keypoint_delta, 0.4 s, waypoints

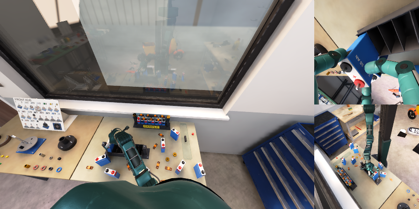R -312 722 322, -48 87 3, 37 24 -90, 48, tips 0 -46 152, 5 3 141, -40 23 152. Base. Head 34 46. Camera 1731, 0 72 70, 100 0 0

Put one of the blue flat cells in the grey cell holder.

R462514502548528484541510510t500532490i500500500m539477483 B500500500
